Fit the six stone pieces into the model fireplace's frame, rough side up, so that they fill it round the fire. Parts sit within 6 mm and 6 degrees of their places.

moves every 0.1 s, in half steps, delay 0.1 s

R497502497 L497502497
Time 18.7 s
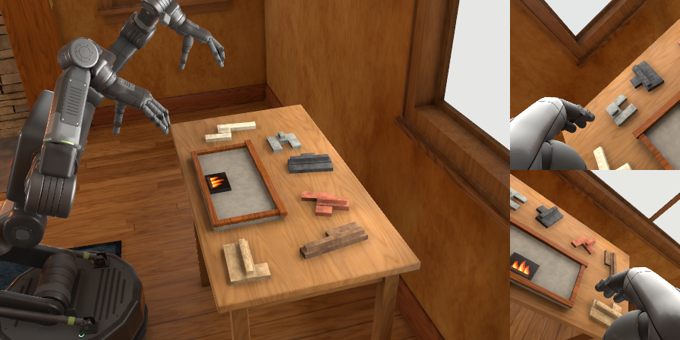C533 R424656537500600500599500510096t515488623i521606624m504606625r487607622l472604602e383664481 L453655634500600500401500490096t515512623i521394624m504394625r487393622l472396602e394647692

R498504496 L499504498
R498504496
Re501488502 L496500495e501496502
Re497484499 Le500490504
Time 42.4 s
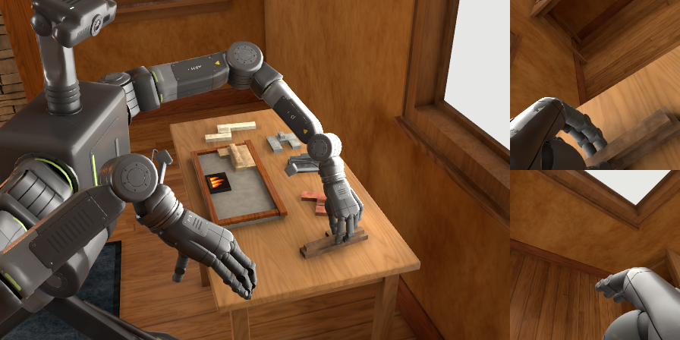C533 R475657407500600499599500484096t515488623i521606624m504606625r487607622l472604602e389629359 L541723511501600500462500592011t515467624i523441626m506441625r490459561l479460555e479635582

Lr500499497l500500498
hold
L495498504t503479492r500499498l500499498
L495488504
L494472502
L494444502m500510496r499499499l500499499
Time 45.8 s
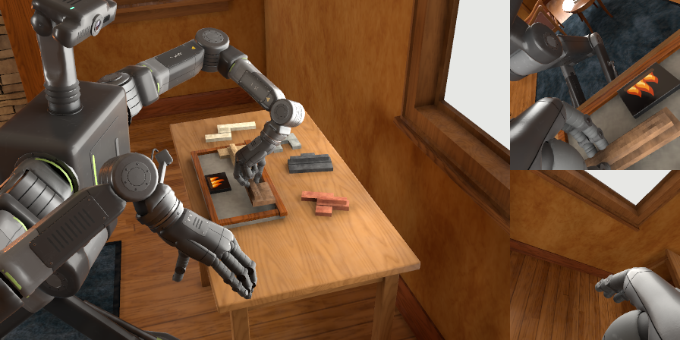C533 R475657407500600499599500484096t515488623i521606624m504606625r487607622l472604602e389629359 L487712560500600500597500524011t515468624i524442626m506441625r490457556l478458551e457636613

L493514503500498496500
L496512500
L496514500
L496516502
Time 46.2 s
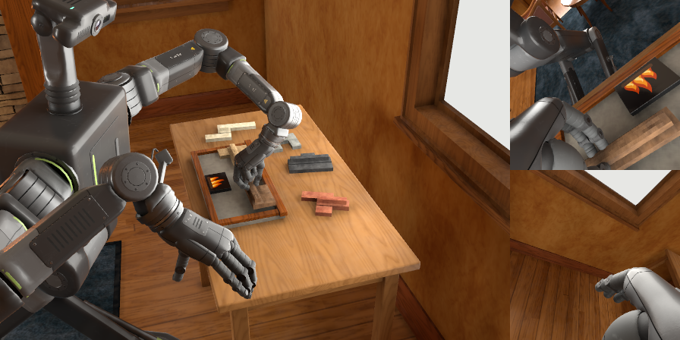C533 R475657407500600499599500484096t515488623i521606624m504606625r487607622l472604602e389629359 L487714560503600499597498526011t515468624i524442626m506441625r490457556l478458551e456637614

L499514498t503482493m500507497
L500510496
L498508496
L497508499500500500500t503481494i498510496
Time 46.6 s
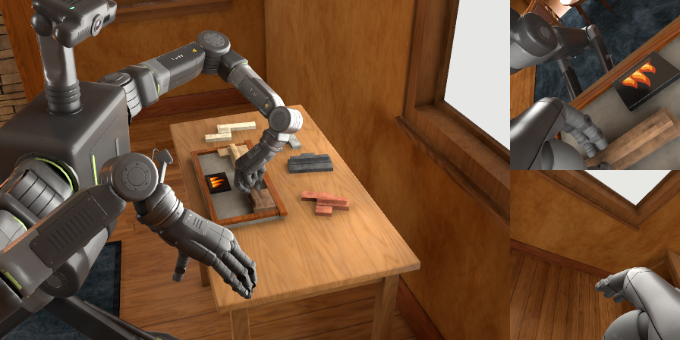C533 R475657407500600499599500484096t515488623i521606624m504606625r487607622l472604602e389629359 L487718559502600499597498525011t516467624i524442626m507441625r490457556l478458551e457638613

Lt502479493i497511496m499508497
hold
hold
L496502500t501490497i499506498m499504498
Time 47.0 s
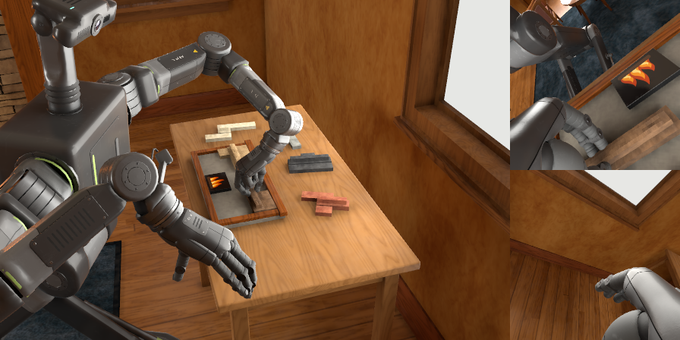C533 R475657407500600499599500484096t515488623i521606624m504606625r487607622l472604602e389629359 L487719559502600499597498525011t516467624i524441626m507441626r490457556l478458551e457638613

Lt500501500i501500500m500500499
Lt500501500i501499500m500499500
L498500501t500501500i500498500m501498500
L498498501t500501500i500498500m500498500
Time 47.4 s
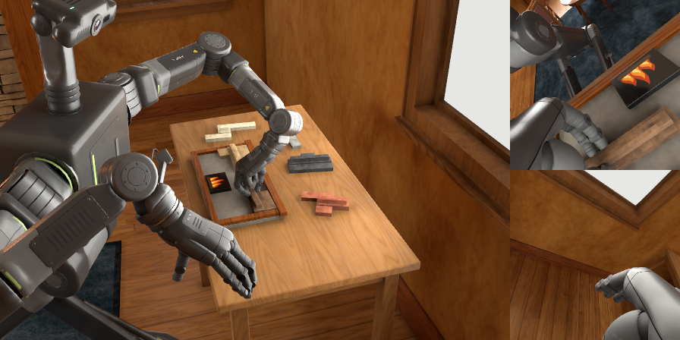C533 R475657407500600499599500484096t515488623i521606624m504606625r487607622l472604602e389629359 L487719559502600499597498525014t516469625i524440626m507440625r490457556l478458551e457638613

L498490501t500502500i500498500m500497500
L501472502t499508500i500491500m500492500r500502504l501502502
L513454501500494500500t499513500i500487500m500487500r500501503l500501503e529484472
L544454496501474502500t499510500r500502507l501502506
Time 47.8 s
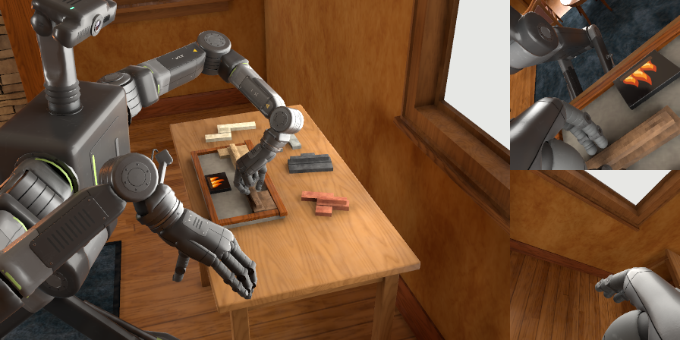C533 R475657407500600499599500484096t515488623i521606624m504606625r487607622l472604602e389629359 L488716559502600499597498525021t516472625i524436626m507436626r490458556l478458551e457637613

L573462493501454502500r500501504l500501504
L583480491501444502500t500501500
L581494491500440500500i499499499r500500502l500500502
L577502491500438500500r500500502
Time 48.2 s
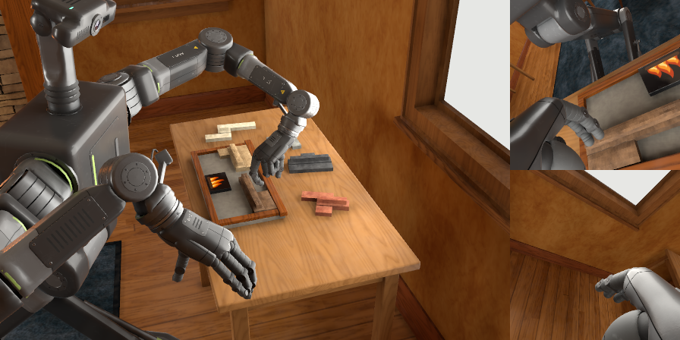C533 R475657407500600499599500484096t515488623i521606624m504606625r487607622l472604602e389629359 L502708557501600500585499552041t515482625i524426626m507425626r490459562l478460557e460635610

L572502491500440500500r500500502
L575500492500440500500r500500502l501500501
L577502491502440499500r500500502
L581508491502440499500
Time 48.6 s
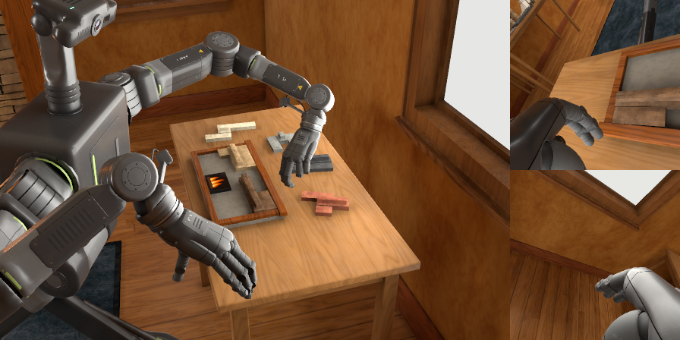C533 R475657407500600499599500484096t515488623i521606624m504606625r487607622l472604602e389629359 L520708555500600500554500584041t515482625i523425625m507425626r490460565l478460558e464636606

L580518489500446500500l500501501
L558534493500466500500
L528542494
L505530496501498497500
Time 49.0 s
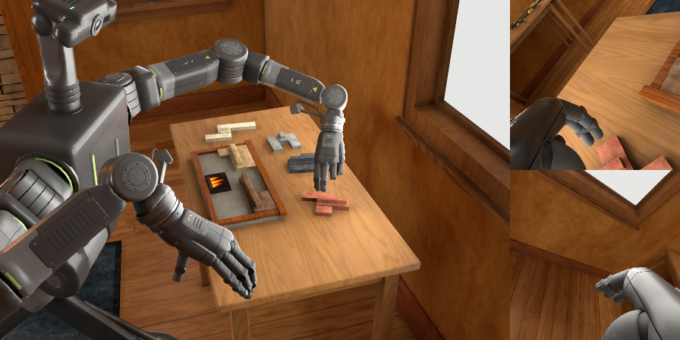C533 R475657407500600499599500484096t515488623i521606624m504606625r487607622l472604602e389629359 L537711553499600500520500598041t515482625i523425625m507425626r490460566l479461559e470640598

hold
hold
hold
hold
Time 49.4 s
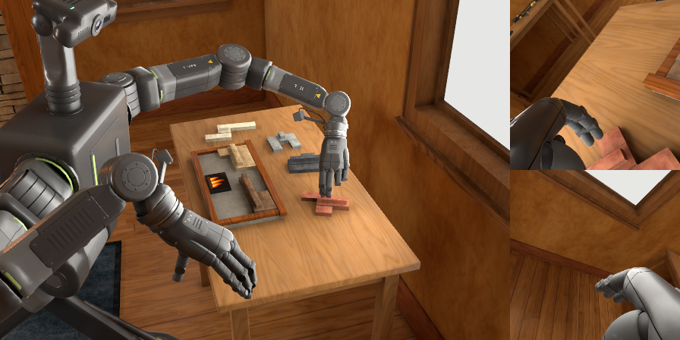C533 R475657407500600499599500484096t515488623i521606624m504606625r487607622l472604602e389629359 L539715553500600500518500598041t515481625i523425625m507425626r490460566l478461560e471642597

hold
hold
L489500494
hold
hold
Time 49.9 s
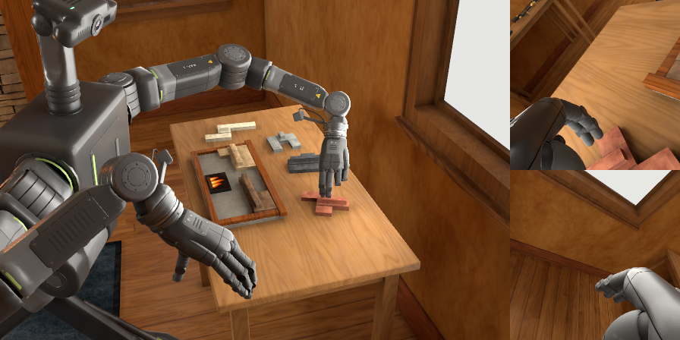C533 R475657407500600499599500484096t515488623i521606624m504606625r487607622l472604602e389629359 L539715552500600500518500598041t515481625i523425625m507425626r490460566l478461560e471642597

hold
L489516496t500494500i500505500m499506500
L487532495498502501500t500488500i500510500m499512500
L486536493t500488500i500511500m500513500e536536441
L487528495t500488500i500511501m500513500
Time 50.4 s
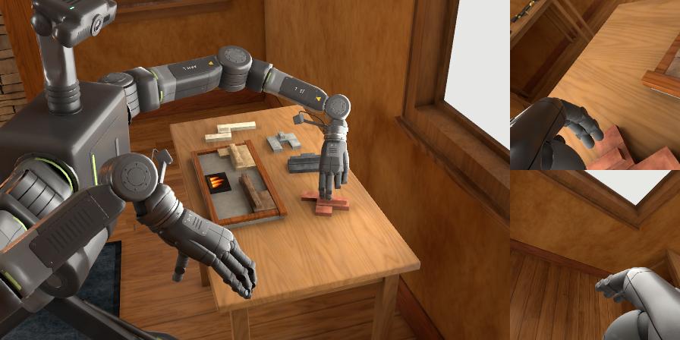C533 R475657407500600499599500484096t515488623i521606624m504606625r487607622l472604602e389629359 L539718552500600500518500598031t515476625i523430625m506431626r490460566l478461560e472644596

L489516496t500496499i500510500m500506499
L487512495501504502500t500501500i500506500m500504500
L487506495t500495498i500502499m500504498
Lt501485496i499504498m500507497r500500498l501499498
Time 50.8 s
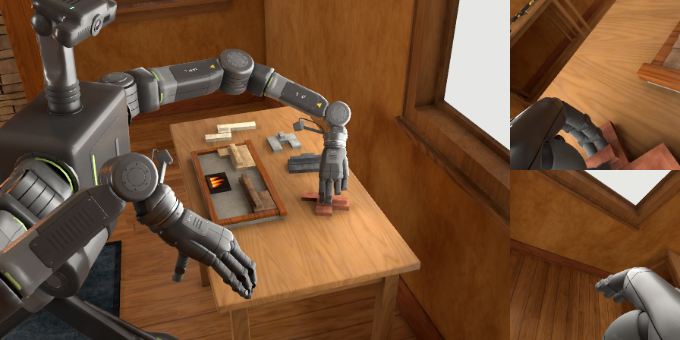C533 R475657407500600499599500484096t515488623i521606624m504606625r487607622l472604602e389629359 L539722552500600500518500598014t515469625i524441626m506440626r490460566l478461560e473645594

Lt502476492i499508496m499510495r500500497
Lt502476491i498509496m499511495l501500497
Li498510496r500500497l501500497
Lm499512495r500500497
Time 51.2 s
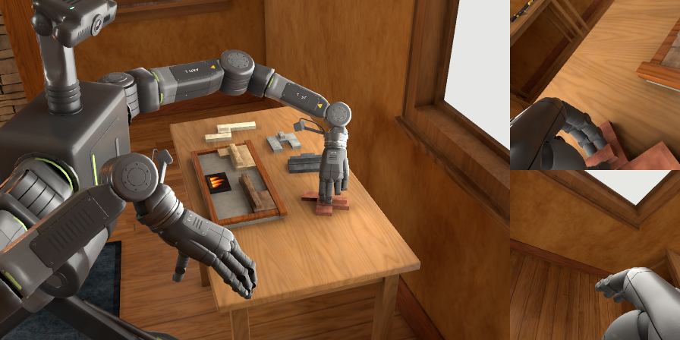C533 R475657407500600499599500484096t515488623i521606624m504606625r487607622l472604602e389629359 L539723552500600500519500598011t515467624i524441625m506441625r490460564l479461557e473645594

Lt502478492r500500497l500500498
Lr500500497l500500498
hold
Lr500499497l500499498
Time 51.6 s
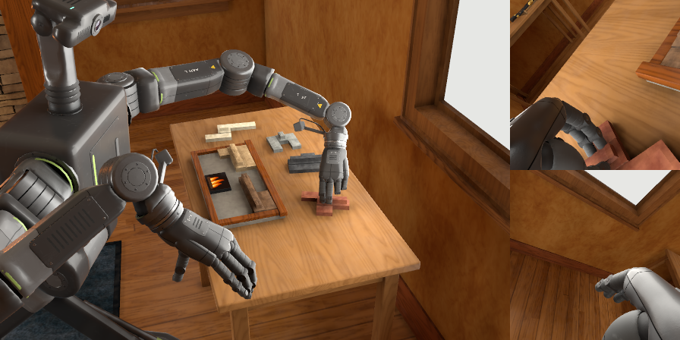C533 R475657407500600499599500484096t515488623i521606624m504606625r487607622l472604602e389629359 L539723552500600500518500598010t515467624i523441625m506442626r490460560l479461554e473645594

L486498493
L486486493
L487468495500502500500i499510497r500499499l500499499
L484442498
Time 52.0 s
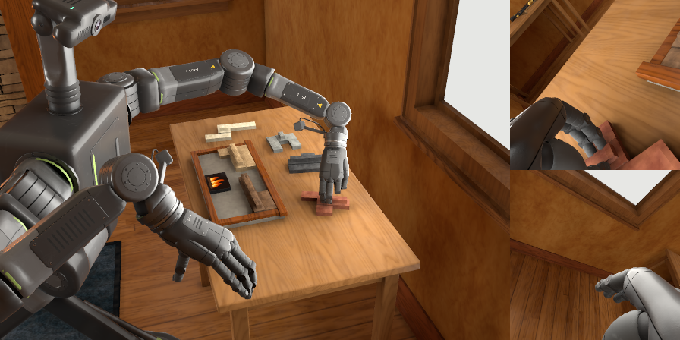C533 R475657407500600499599500484096t515488623i521606624m504606625r487607622l472604602e389629359 L539722552499600500519500598011t515467624i523441625m506442626r490459557l479460552e473645595

L474424500500504500500
L439430504500520500500m500512494r499499499l500499499
L401450508501540502500
L389478515503552501500t501479492m499511494
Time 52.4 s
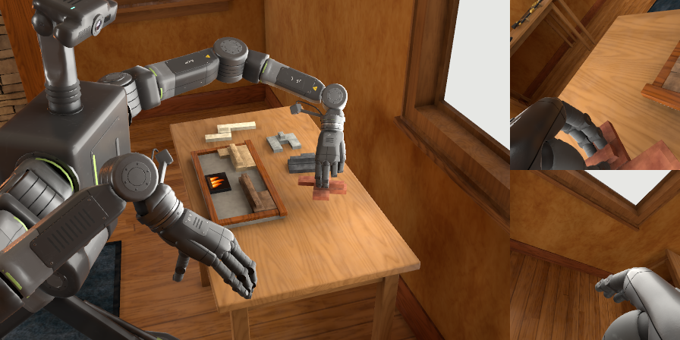C533 R475657407500600499599500484096t515488623i521606624m504606625r487607622l472604602e389629359 L534708553500600499524501597011t515467624i524441625m506441626r490458557l478459551e468637601

L392492518501556502500
L396500516501558502500t501480493i498509497m499511495
L400500517501558502500e508498492
L400502517501558502500t501479493m500511495
